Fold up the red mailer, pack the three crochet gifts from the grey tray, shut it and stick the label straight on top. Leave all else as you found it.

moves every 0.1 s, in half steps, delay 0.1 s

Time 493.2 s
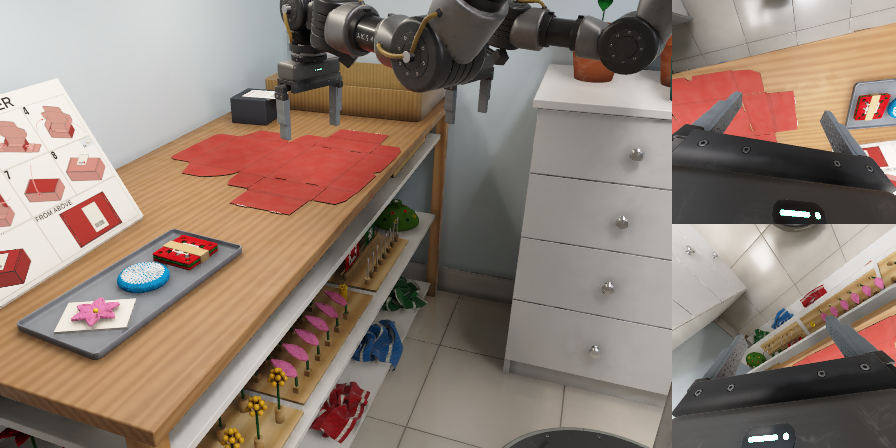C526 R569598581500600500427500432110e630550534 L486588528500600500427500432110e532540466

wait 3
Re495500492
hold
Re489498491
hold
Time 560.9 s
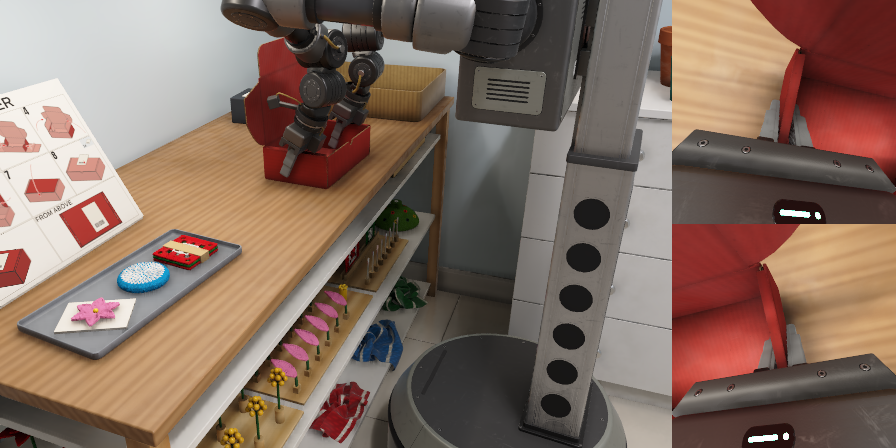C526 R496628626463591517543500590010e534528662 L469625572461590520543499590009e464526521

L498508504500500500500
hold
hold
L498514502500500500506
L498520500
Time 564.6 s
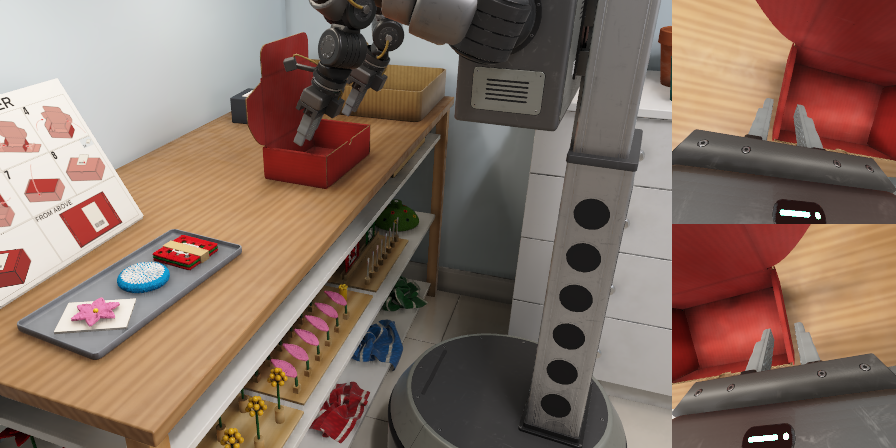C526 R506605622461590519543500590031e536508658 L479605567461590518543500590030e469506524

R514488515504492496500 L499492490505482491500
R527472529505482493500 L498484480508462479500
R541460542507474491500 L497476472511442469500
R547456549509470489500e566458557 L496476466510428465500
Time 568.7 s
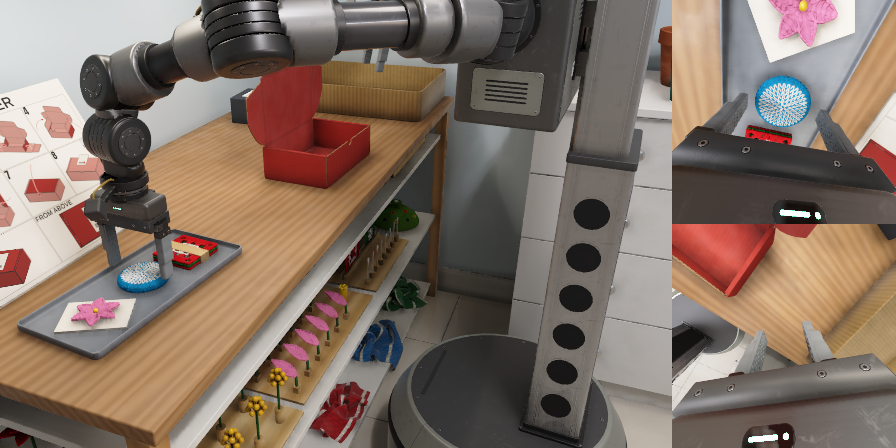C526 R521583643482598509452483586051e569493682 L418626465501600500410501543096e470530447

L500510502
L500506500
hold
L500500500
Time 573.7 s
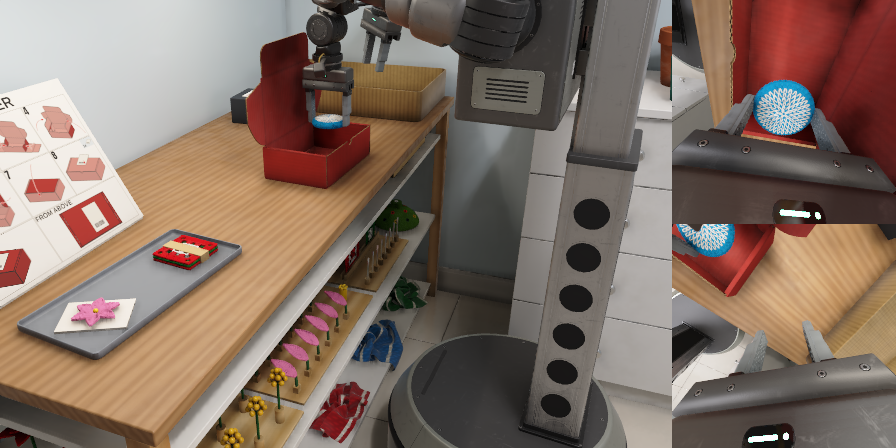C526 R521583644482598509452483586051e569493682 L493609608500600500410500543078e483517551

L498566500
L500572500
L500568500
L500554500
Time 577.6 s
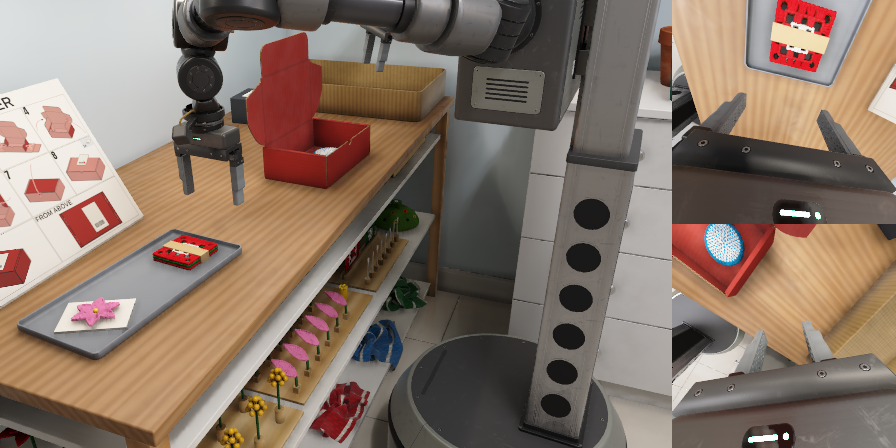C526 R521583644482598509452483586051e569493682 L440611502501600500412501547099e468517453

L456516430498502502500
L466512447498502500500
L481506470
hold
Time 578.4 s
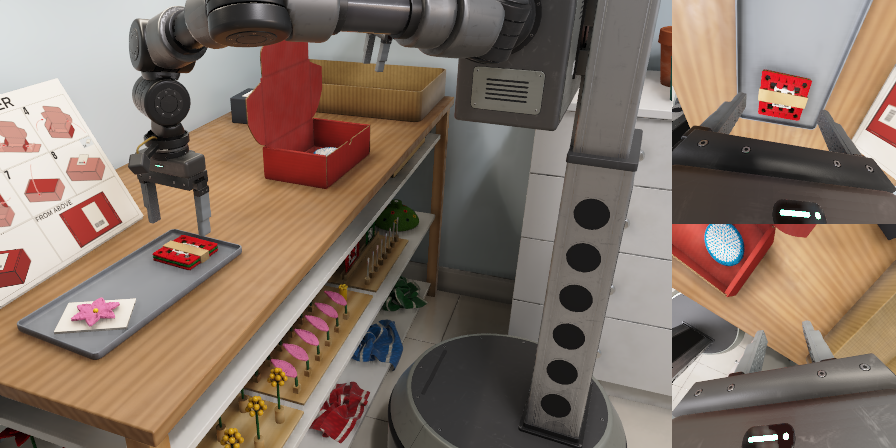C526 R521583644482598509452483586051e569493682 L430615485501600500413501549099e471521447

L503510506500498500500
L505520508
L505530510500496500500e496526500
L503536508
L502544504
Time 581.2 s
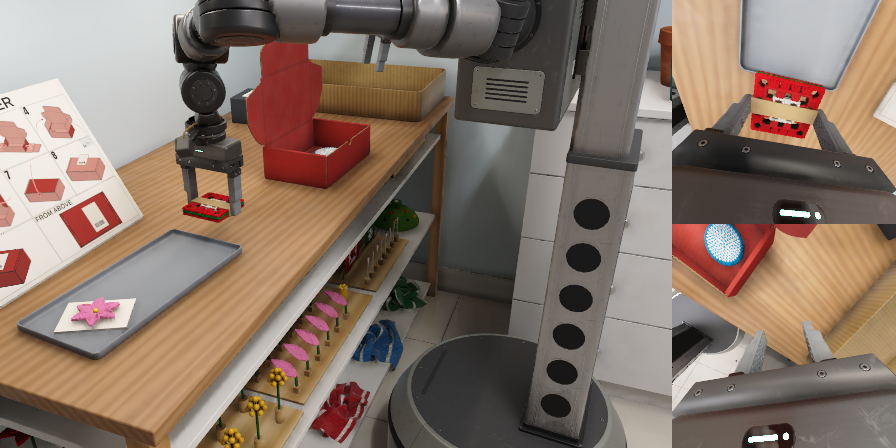C526 R521583643482598509452483586051e569493682 L444615508500600500411500545083e467522455

L584470644500498498500e472476616
L581472638e479478623
L577474633e490468630
L571474623502498498500e501460625
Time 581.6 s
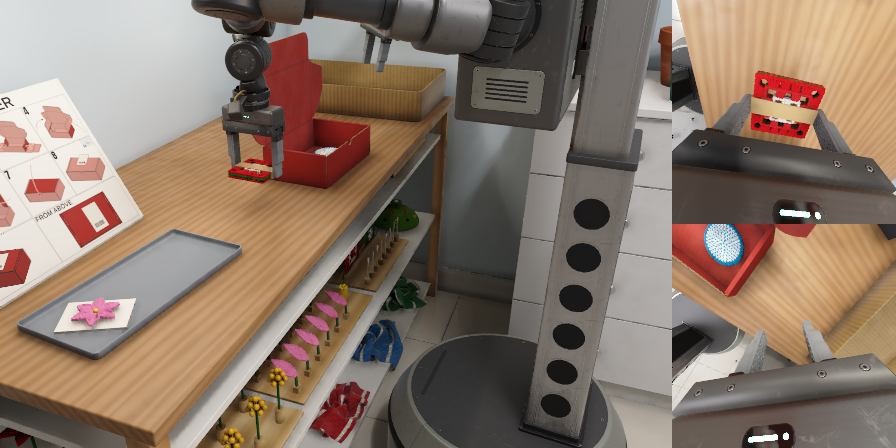C526 R521583644482598509452483586051e569493682 L460609536500600499410500544083e461517478

L564474614e508466616
L560478608502498500500
L556486607500498500500
L550498611
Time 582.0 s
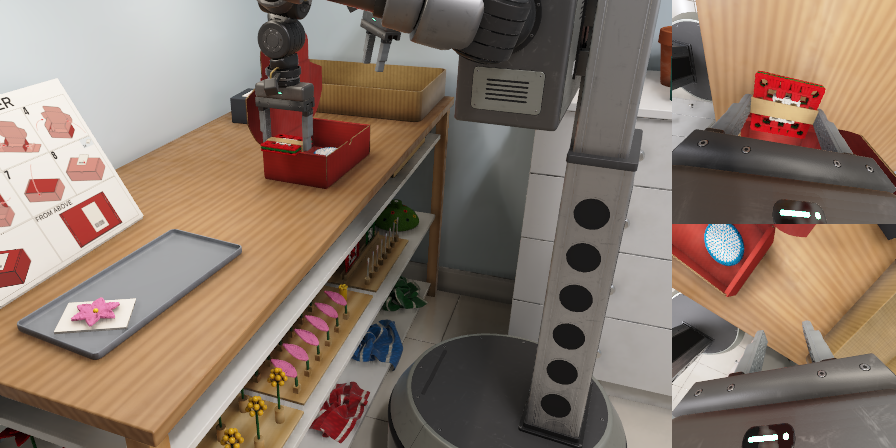C526 R521583644482598509452483586051e569493682 L473604559500600500410500543083e462511502

L544510614
L535516605e529514600
L527516586e529512581
L513510549
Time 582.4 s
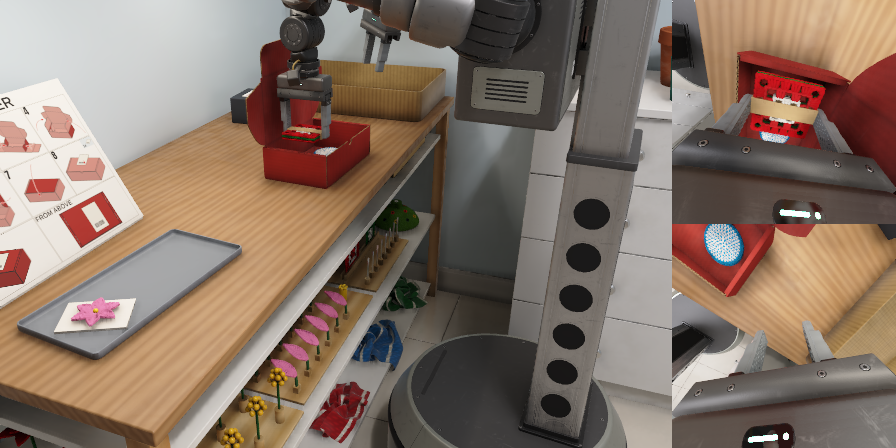C526 R521583644482598509452483586051e569493682 L482606581501600499410501543083e468513525

L504504518
hold
hold
hold
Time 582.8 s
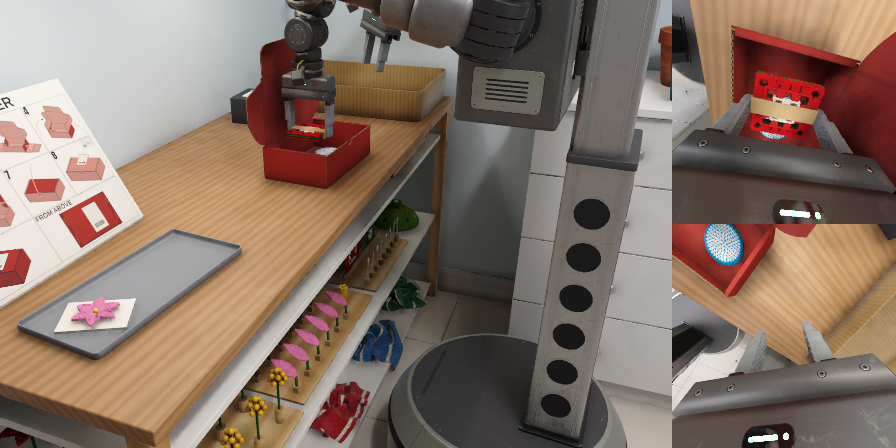C526 R521583643482598509452483586051e569493682 L483607585500600500410501543083e470514531

L500520500
L498544500
L498564500
L498572500
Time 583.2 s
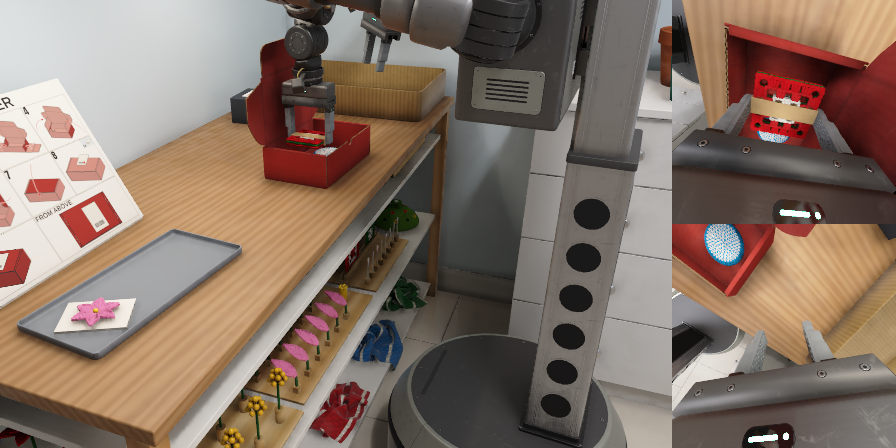C526 R521583644482598509452483586051e569493682 L483613586501600499410501543083e470517532

L502570498
L502562498
L500542500
L500526500e500512504
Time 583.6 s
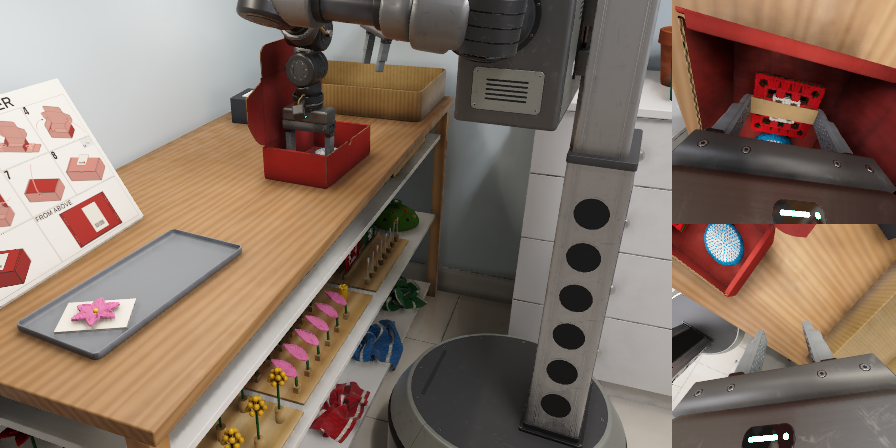C526 R521583644482598509452483586051e569493682 L483627585501600499410501543083e469528533

L500512500
L500506500500500500512
hold
L500500500
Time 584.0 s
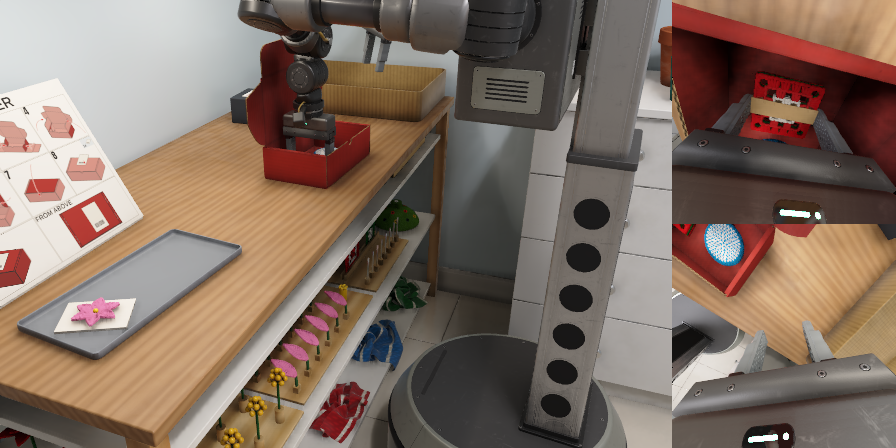C526 R521583644482598509452483586051e569493682 L483629586500600499410501543083e469530534

hold
hold
hold
L500484500
L500464500
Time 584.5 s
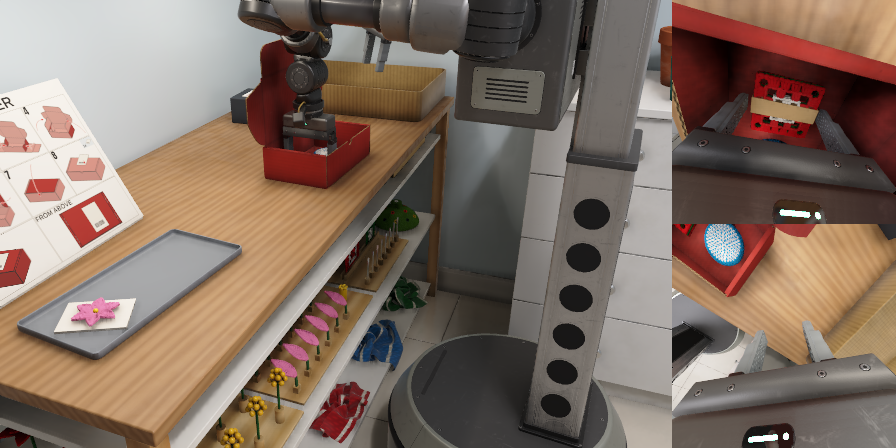C526 R521583644482598509452483586051e569493682 L483629586501600499410501543095e469530534

L500446500
L502434496
L502410478
L495396452e490420443
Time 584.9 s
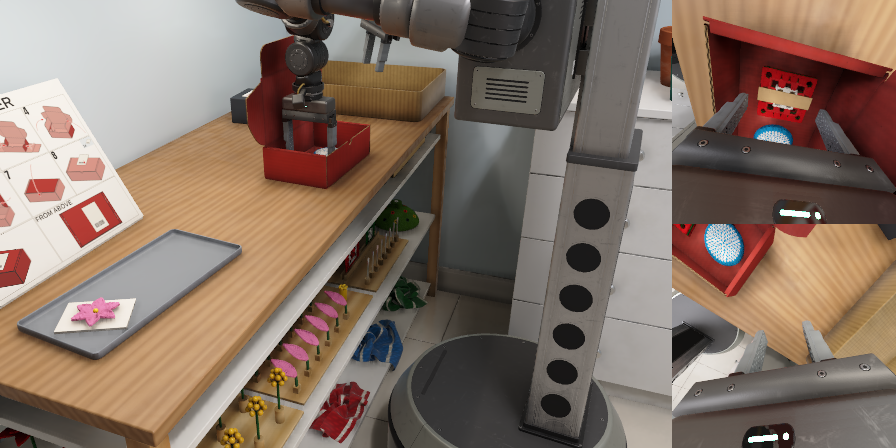C526 R521583644482598509452483586051e569493682 L483617585500600500410501543095e469523533

L474422410e478434406
L452460374500500500481
L437490360
L433500366500498500500
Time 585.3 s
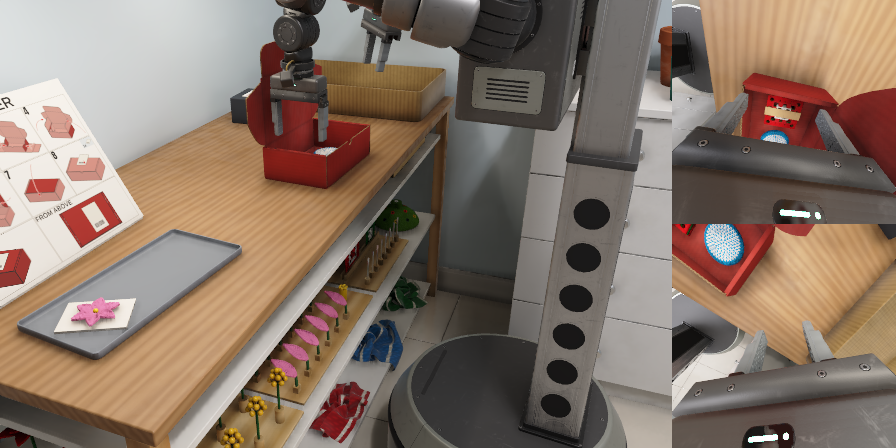C526 R521583644481598509452483586051e569493682 L477604566500600500410500543095e465511515

L434506374498496498500e488502373
L435504380498494500500e497502376
L435504382500494500500e506504383
L433506378500492500500e512508384
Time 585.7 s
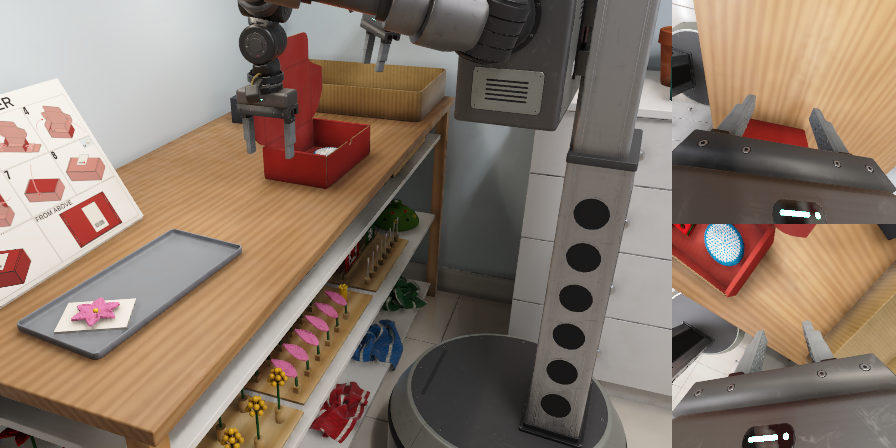C526 R521583644481598509452483586051e569493682 L463604541500600500408500540076e462511487

L428508373500486500500e518514387
L424506369498480500500e525514391
L423504365498474500500e529514398
L423504363498468500500e532516406
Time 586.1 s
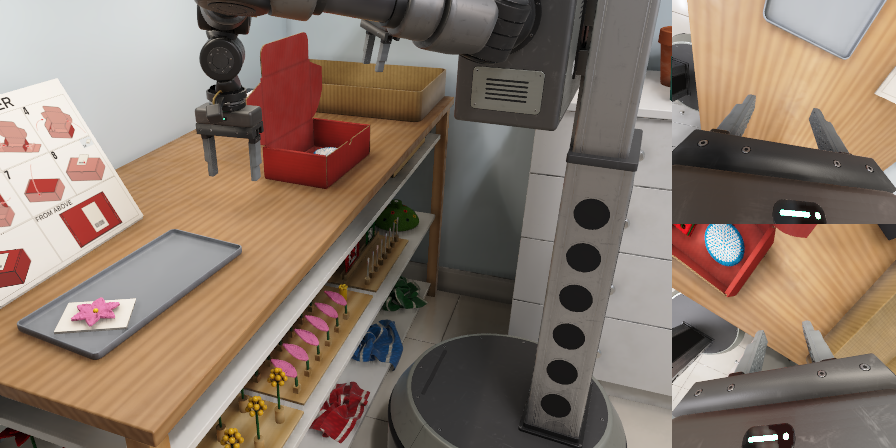C526 R521583643482598509452483586051e569493682 L448606514501600500405501530076e465514464

L423506363500468502500e532516420
L423508363498470502500e527516437
L425510365498474502500e521512455
L425514365498478500500
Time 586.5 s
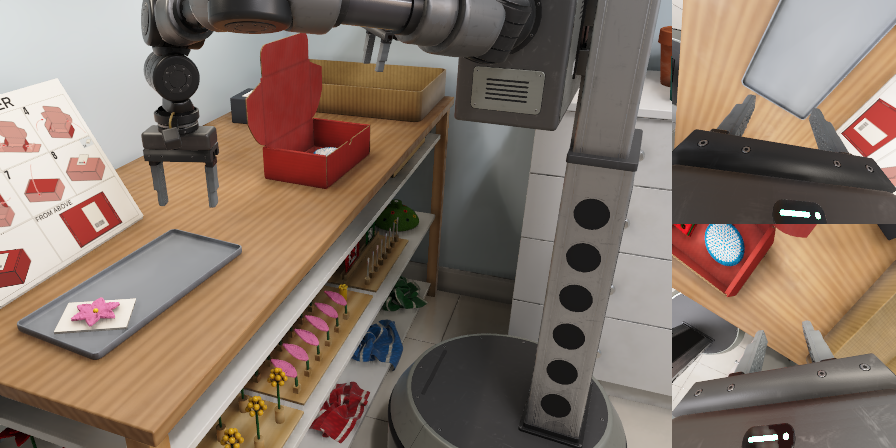C526 R521583643481598509452483586051e569493682 L432607487501600500400501509076e472517447

L425520361498482500500
L425522363500484502500
L428524369498486502500
L433522378498488502500
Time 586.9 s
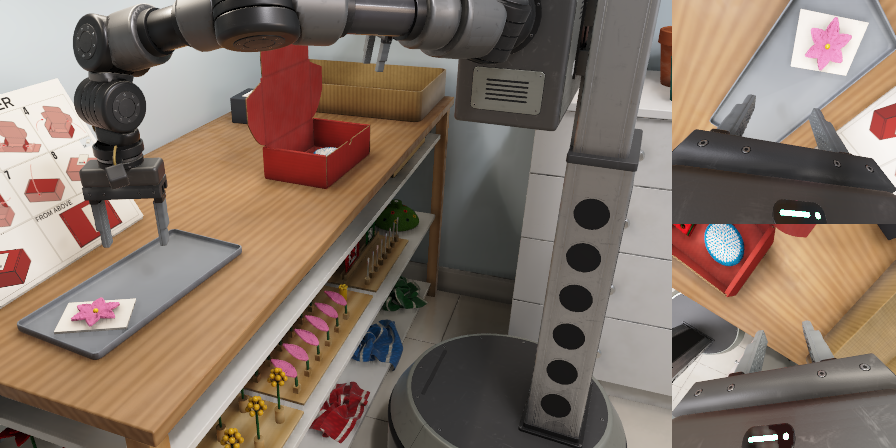C526 R521583644481598509452483586051e569493682 L418611458501600501400501496076e473521443

L443518403498490502500
L456514428498492502500e467554564
L474508461
hold
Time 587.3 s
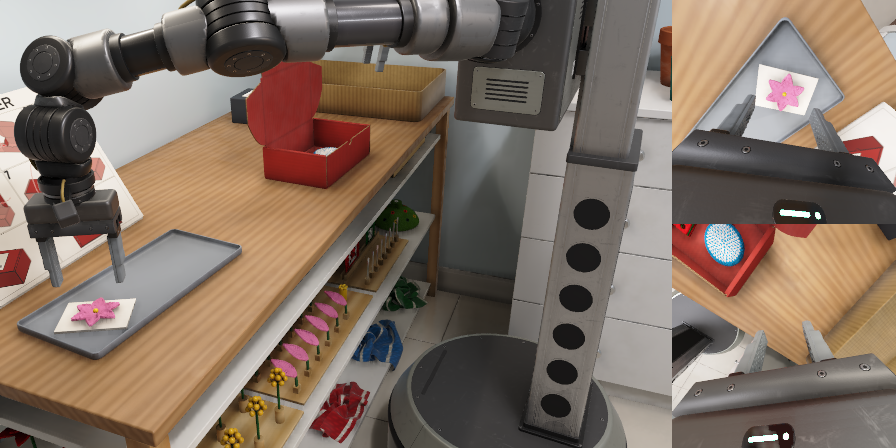C526 R521583644481598509452483586051e569493682 L408615439501600500401501490076e467529452

L496500500
hold
hold
L501510506
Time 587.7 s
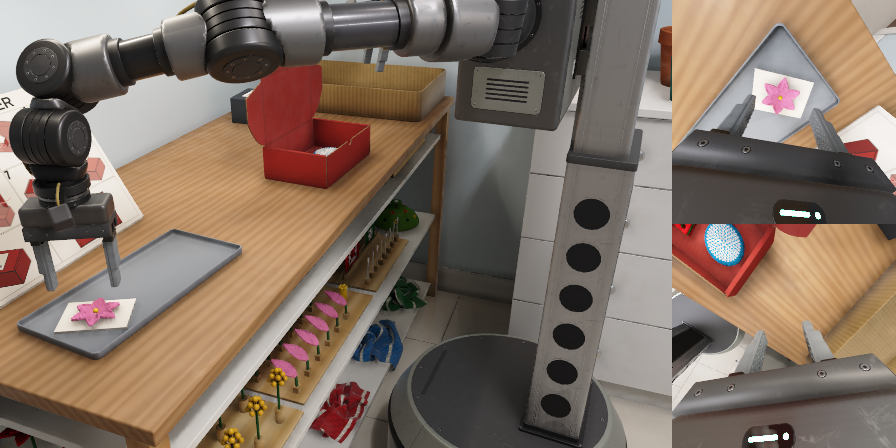C526 R521583643482598509452483586051e569493682 L407615439500600500401500490076e466532455

L503518510
L505526510500502500500
L505532510
L504542504500502500500
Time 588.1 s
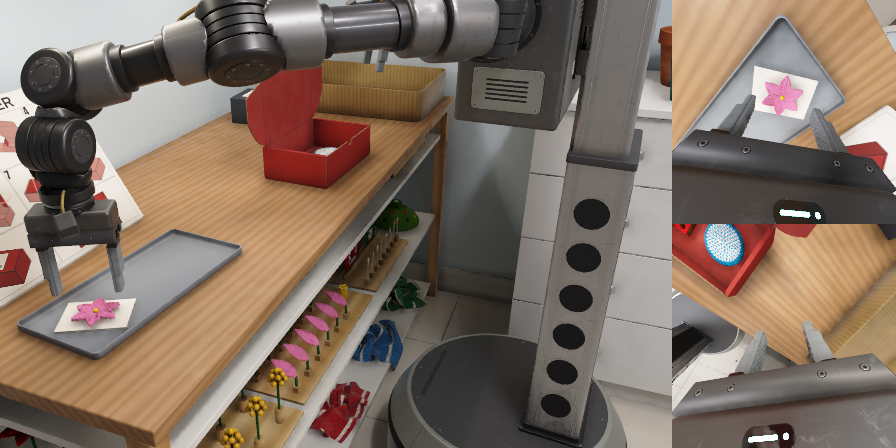C526 R521583643482598509452483586051e569493682 L407619441500600500400500491076e466533454

L502544502
L500536500
L498524500
L500512500
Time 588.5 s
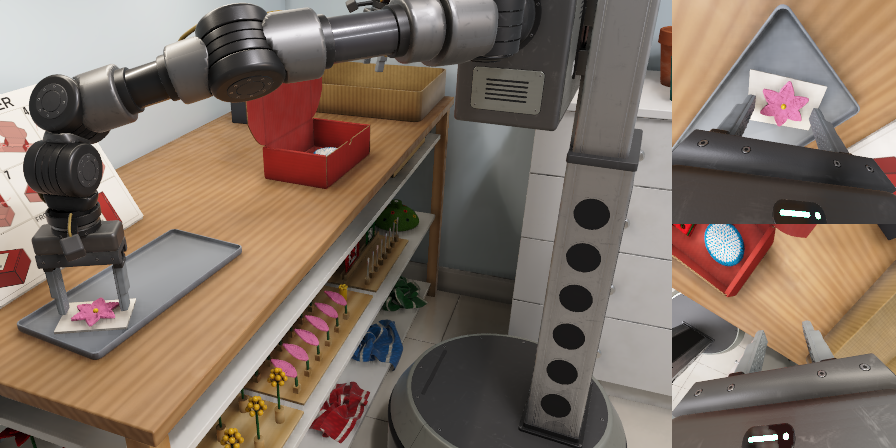C526 R521583643482598509452483586051e569493682 L408627441500600500400500491076e466538455

hold
hold
hold
L500500500500500500472
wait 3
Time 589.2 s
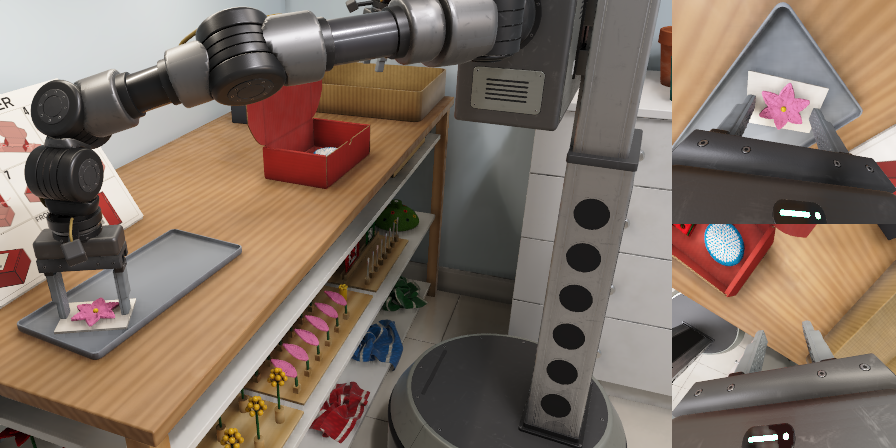C526 R521583644482598509452483586051e569493682 L408628441500600500400500491076e466539455

hold
hold
hold
hold
hold
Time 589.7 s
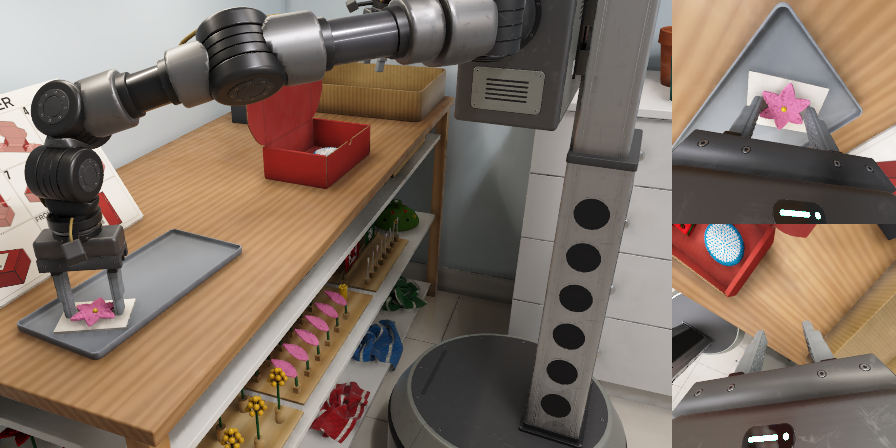C526 R521583644482598509452483586051e569493682 L408628441500600500400500491059e466539455

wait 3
L500482500
L500462504
L512440521
L525430546
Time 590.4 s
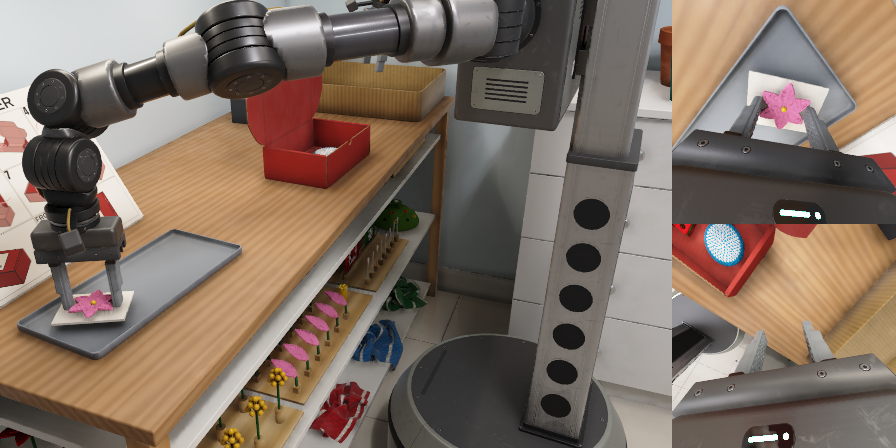C526 R521583643482598509452483586051e569493682 L408623442500600500400500491059e466537454

L540436572500502500500
L552452595500506498500
L565464620500512498500e521468470
L573470637502518498500e513462487
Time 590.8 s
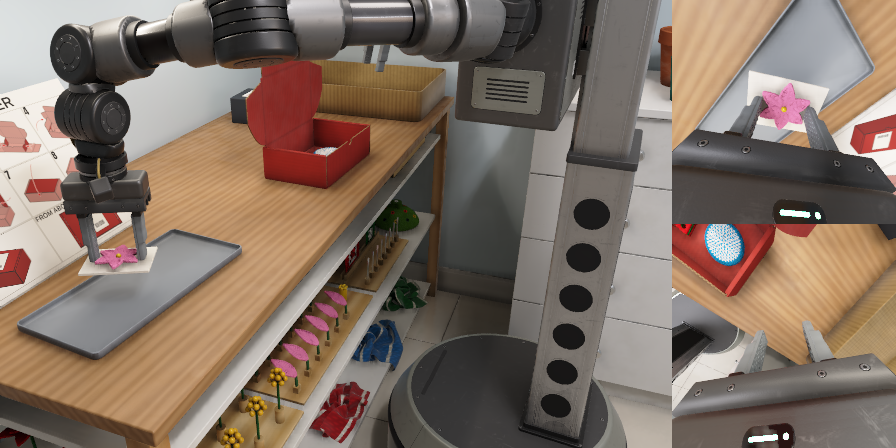C526 R521583643482598509452483586051e569493682 L416612457500600499400500494059e472527443

L580476646502520498500e501468506
L582480646502522498500e489476525
L582486646502526498500e479472547
L579492640502528498500e473466565
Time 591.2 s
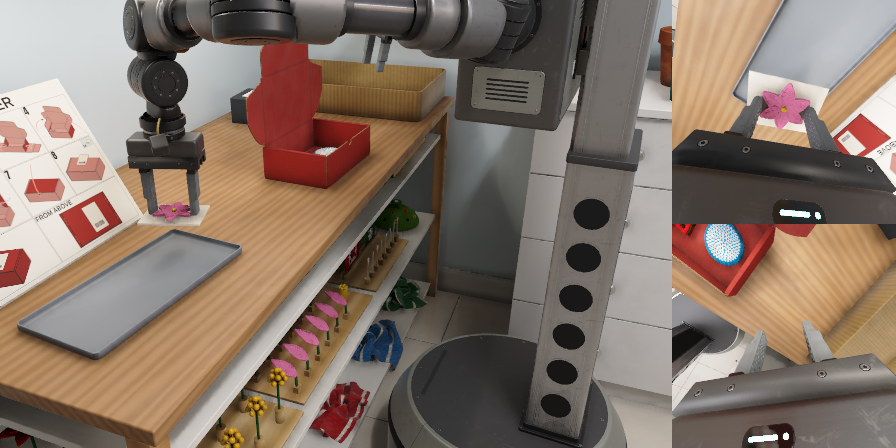C526 R521583644482598509452483586051e569493682 L432607486499600499400499509059e473521444

L579494640500530498500
L581496640500532498500
L581496640502530498500
L579496636502526498500e471486610
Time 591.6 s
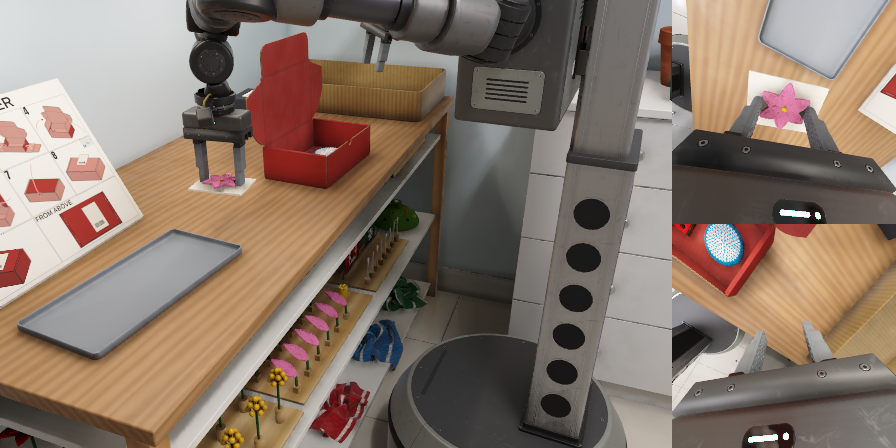C526 R521583644482598509452483586051e569493682 L448605514499600499404499529059e467515458

L577496635502518498500e477484619
L577496633500512498500e483484626
L574496629500508498500
L571494623500506498500
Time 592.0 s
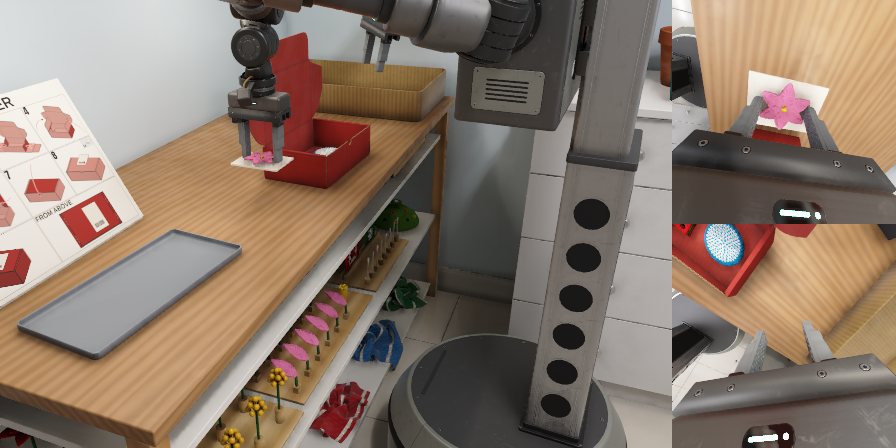C526 R521583644482598509452483586051e569493682 L463604541499600499409500540059e462512482

L567496620
L560498614502502500500
L553506617e521506618
L545512616e529506618
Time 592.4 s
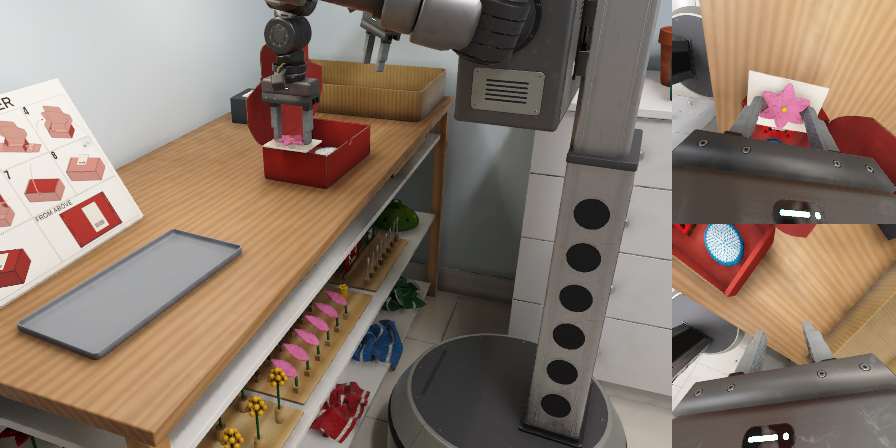C526 R521583644482598509452483586051e569493682 L476604565500600500409500543059e463512507

L535516605
L527516584
L513510549
L504504518
